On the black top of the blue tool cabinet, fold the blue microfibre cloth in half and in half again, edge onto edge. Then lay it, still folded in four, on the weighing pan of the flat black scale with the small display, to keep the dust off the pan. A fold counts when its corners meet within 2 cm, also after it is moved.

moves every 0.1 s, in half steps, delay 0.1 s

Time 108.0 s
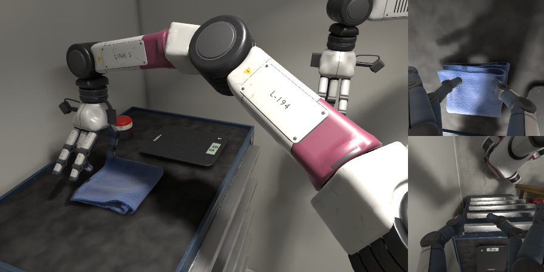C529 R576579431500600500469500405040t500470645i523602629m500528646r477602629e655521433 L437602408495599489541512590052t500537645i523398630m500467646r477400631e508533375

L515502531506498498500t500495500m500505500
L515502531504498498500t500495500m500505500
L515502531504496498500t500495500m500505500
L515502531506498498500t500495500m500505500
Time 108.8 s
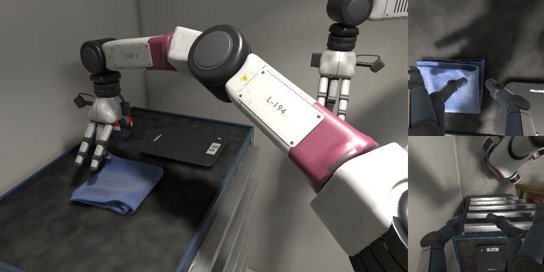C529 R576579431500600500469500405040t500470645i523602629m500528646r477602629e655521433 L443604420498600495538505592031t500526645i523399631m500477646r477398629e508538377

L500518500t500495500i500498498m500504500r500499500
L499510498t500497499i500499499m500504499r500501501
L498504496t500498500i500497498m500500501r500499499
L498500494t500496501m500503501
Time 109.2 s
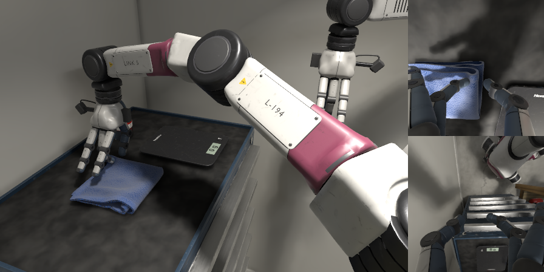C529 R576579431500600500469500405040t500470645i523602629m500528646r477602629e655521433 L443607420499600495538505592024t500523644i523400632m500481646r477398630e508539377

L498498494
L498498494m500504500r500498498
L498500494t500497500m500501500
Lt500496498i500501501m500506498r500499499
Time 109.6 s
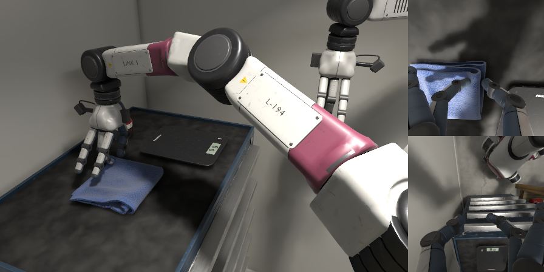C529 R576579431500600500469500405040t500470645i523602629m500528646r477602629e655521433 L442607419498600495538505592018t500520645i523398629m500483647r477399631e508538377

Lt500497500i500499500m500502500r500498498
Lt500497499i500501501m500504499r500498498
Lt500494498i500504504m500507497r500501500
Lt500492497i500507506m500512495r500504503
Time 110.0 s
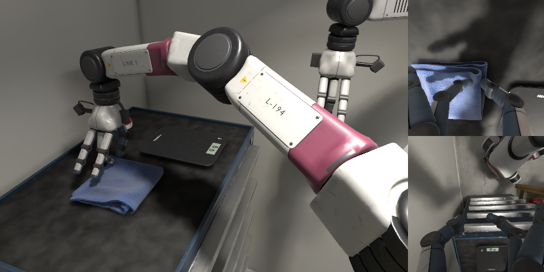C529 R576579431500600500469500405040t500470645i523602629m500528646r477602629e655521433 L442607418498600495538505592011t500516645i523398630m500487646r477400632e508538377

Li500508506m500510496r500506505
Lt500495498i500507506r500505504
Lt500495499i500506505r500503502
Li500507504r500503502
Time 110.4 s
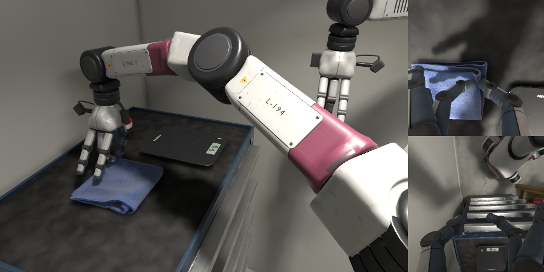C529 R576579431500600500469500405040t500470645i523602629m500528646r477602629e655521433 L442607418498600495538505592002t500513643i523406636m500492644r477408638e508538377

Li500505503
L499500503t500495498i500502501m500507498r500503502
L500498506
L501498508t500494498m500508497
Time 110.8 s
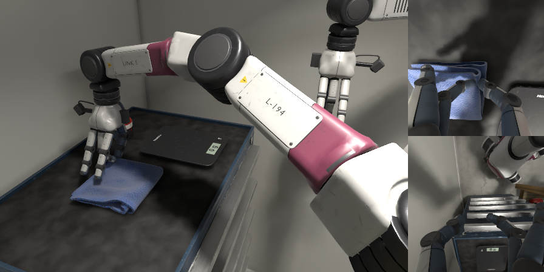C529 R576579431500600500469500405040t500470645i523602629m500528646r477602629e655521433 L442607419498600495538505592002t500512644i523416643m500492644r477411640e508538377

L502498510
L500498511
L500500511m500508497
L501500508
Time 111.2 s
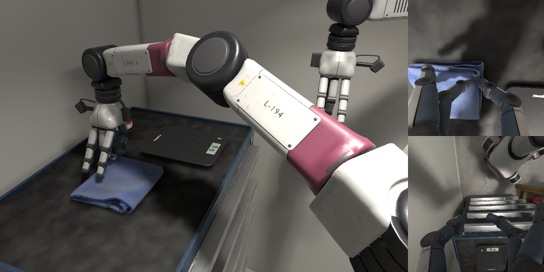C529 R576579431500600500469500405040t500470645i523602629m500528646r477602629e655521433 L442607421498600495538505592002t500512644i523416643m500492644r477413641e507539377

hold
hold
hold
hold
L500500504
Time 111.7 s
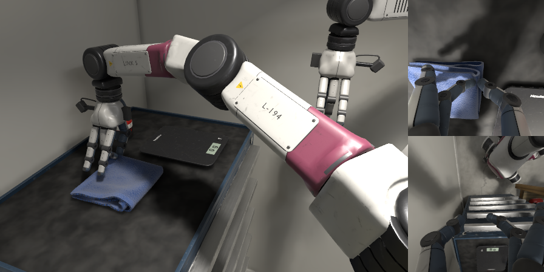C529 R576579431500600500469500405040t500470645i523602629m500528646r477602629e655521433 L442607422499600495538505592002t500512644i523416643m500492644r477413641e506540377

L501500508
L502500510
L502500510
L503500507t500496498i500492495m500505498r500496497
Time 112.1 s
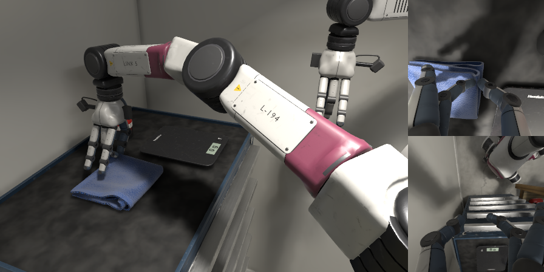C529 R576579431500600500469500405040t500470645i523602629m500528646r477602629e655521433 L443606423498600495538505592002t500512644i523416643m500492644r477413641e506542377

L503500507t500502500i500486490m500497501r500490492
L503498507t500508501m500490502r500490492
L503496507t500506501i500487489m500491502r500490492
L502490506t500510501i500490491m500488502r500492493
